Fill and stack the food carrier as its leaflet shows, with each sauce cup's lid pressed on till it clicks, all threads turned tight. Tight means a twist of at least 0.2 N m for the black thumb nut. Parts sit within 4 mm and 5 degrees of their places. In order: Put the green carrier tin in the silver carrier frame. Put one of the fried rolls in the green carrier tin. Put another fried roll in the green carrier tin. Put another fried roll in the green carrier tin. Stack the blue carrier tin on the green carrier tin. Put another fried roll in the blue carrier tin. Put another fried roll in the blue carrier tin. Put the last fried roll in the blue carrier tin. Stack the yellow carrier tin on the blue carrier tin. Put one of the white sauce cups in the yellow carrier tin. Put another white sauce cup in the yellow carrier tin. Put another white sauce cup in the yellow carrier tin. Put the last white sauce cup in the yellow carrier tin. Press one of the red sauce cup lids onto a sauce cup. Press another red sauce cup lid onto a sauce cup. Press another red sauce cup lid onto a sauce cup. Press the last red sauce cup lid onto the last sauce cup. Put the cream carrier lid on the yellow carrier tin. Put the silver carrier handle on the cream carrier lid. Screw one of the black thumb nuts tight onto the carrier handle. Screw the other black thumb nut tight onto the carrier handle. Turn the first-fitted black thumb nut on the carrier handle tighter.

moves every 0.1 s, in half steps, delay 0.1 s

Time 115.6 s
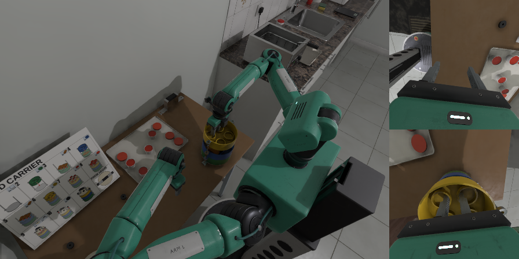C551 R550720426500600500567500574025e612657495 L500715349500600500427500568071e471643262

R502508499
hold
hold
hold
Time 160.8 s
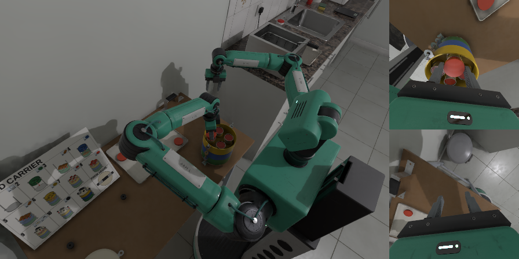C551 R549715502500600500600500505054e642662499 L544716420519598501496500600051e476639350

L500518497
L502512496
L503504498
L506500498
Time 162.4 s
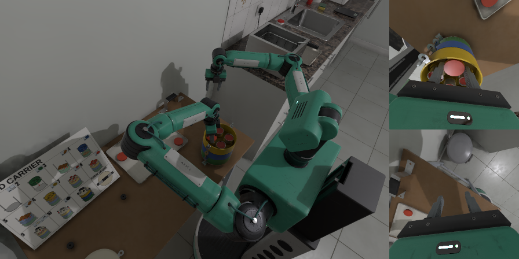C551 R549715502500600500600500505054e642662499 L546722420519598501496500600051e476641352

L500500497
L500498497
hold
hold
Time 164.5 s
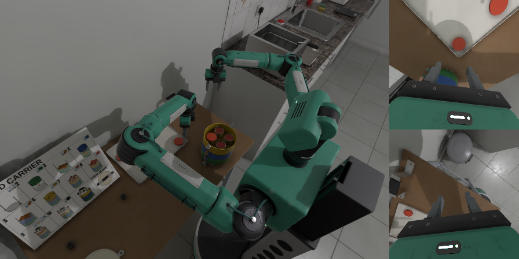C551 R549715502500600500600500505054e642662499 L511727432504600500507500600064e473644349

L469596509502504506500e500550523
L485580504
L496558501
L499528498501500502500
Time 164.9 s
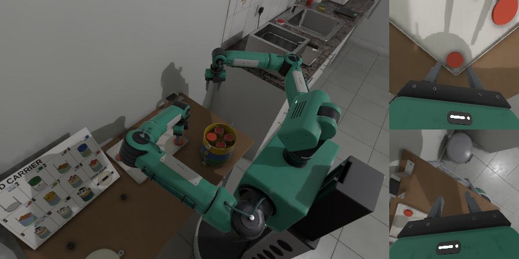C551 R549715502500600500600500505054e642662499 L504747434500600500509500600064e472656353

L500508497
hold
hold
L500516497
L500532497
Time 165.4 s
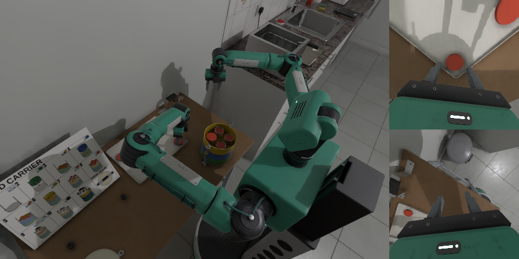C551 R549715502500600500600500505054e642662499 L504748434500600500509500600064e472657354

L500534497
L500528497
L500514497
hold
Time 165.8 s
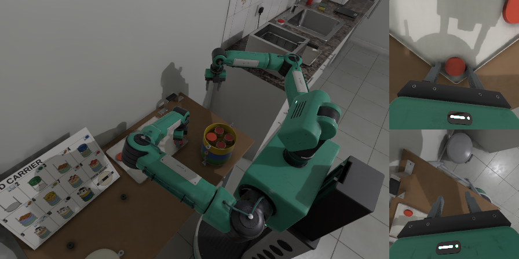C551 R549715502500600500600500505054e642662499 L504756434500600500509500600064e472661355

hold
L500498497500500500466
hold
hold
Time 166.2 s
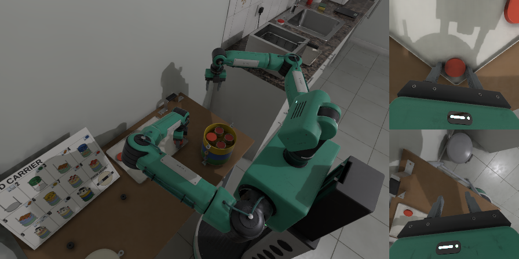C551 R549715502500600500600500505054e642662499 L504756434500600500509500600051e472661355

hold
L502484499
L503458498
L502428496
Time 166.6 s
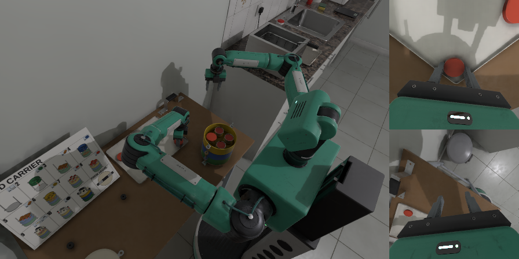C551 R549715502500600500600500505054e642662499 L505752434500600500509500600051e472659354

L504404495e502448486
L515394493499498498500e506444488
L528394491499498496500e509444488
L543400487499498496500e510450490
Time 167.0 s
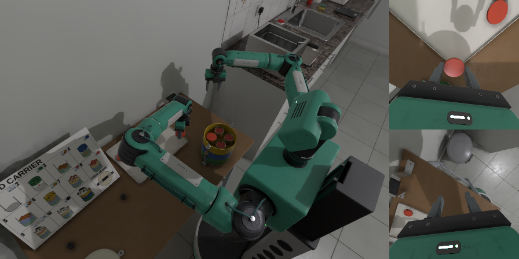C551 R549715502500600500600500505054e642662499 L508730433501600500508500600051e473646350

L559410482499496496500e512454493
L574424479500496493500
L587438476498494491500
L599452475500494490500
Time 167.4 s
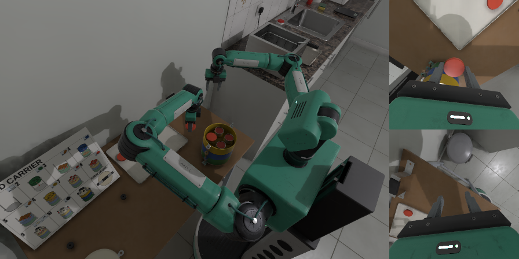C551 R549715502500600500600500505054e642662499 L524713429506600500505500600051e476637350

L603464474499494488500
L604470471499492488500e522480519
L607474472500492490500e523478520
L603488474502494489500e525488526
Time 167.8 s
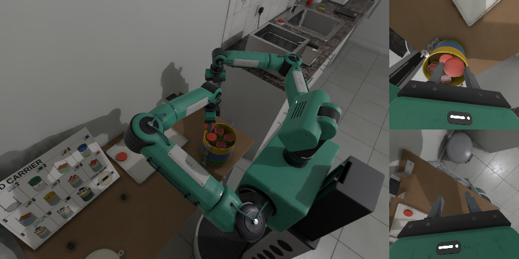C551 R549715502500600500600500505054e642662499 L547706424513599500499500600051e481631354

L595512476500494490500
L571532481500496493500
L537544489501498494500
L512538493
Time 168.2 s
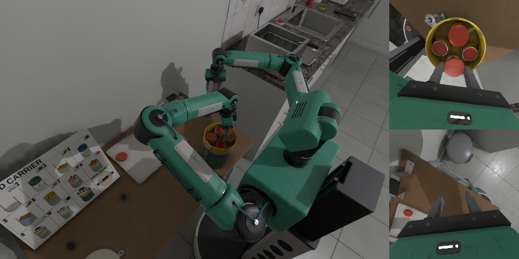C551 R549715502500600500600500505054e642662499 L562712421518598501496500600051e485633360

hold
L499502496
hold
hold
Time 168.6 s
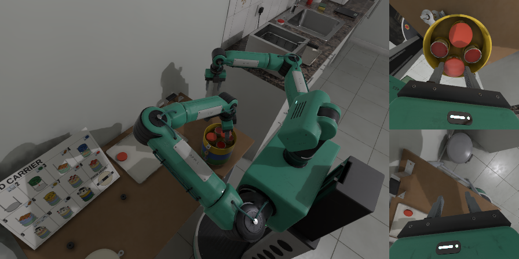C551 R549715502500600500600500505054e642662499 L563714420519598501496500600051e485634360

L507500500
L516502501
L520502500
L519506498
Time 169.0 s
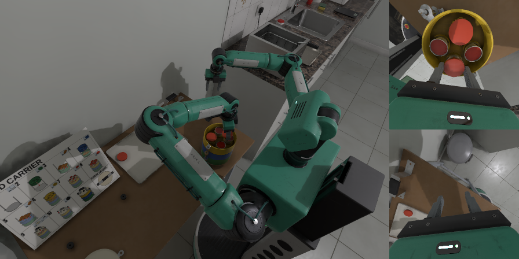C551 R549715502500600500600500505054e642662499 L565715421519598501496500600051e487634362

L512512499500500500500
L505516496
L502518496
L500518497
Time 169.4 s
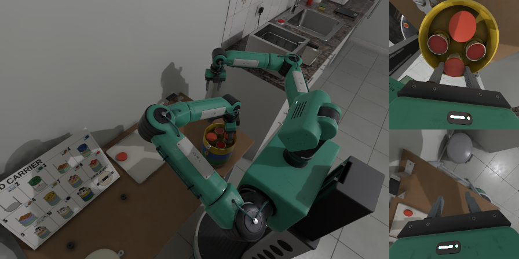C551 R549715502500600500600500505054e642662499 L567718421519598501496500600051e488636364

L503512498
L506504498
L506500498
L506500498
